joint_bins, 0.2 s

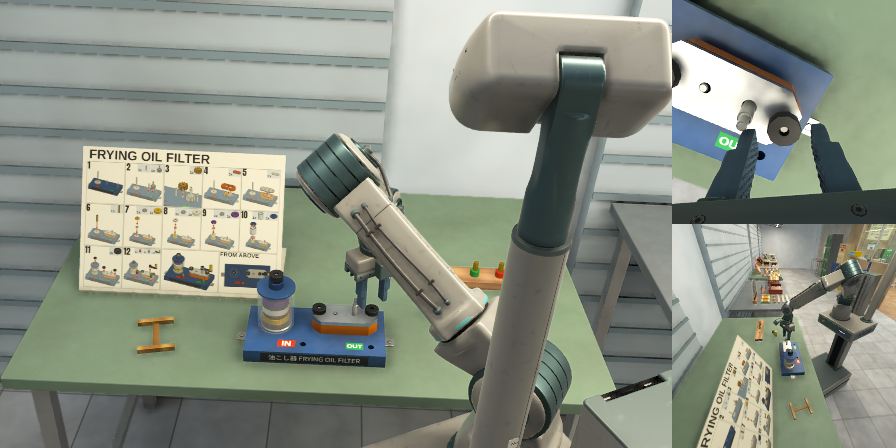R joints -34 54 -53 107 56 50 127, 555 -36 106, 0 -1 -100, 11 -99 1, 40. Torso joints 599. Base. Camera -513 563 1060, 76 -36 -54, -41 -91 4

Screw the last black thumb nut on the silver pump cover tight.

134 118 137 127 113 124 80 92 128 128 128 128
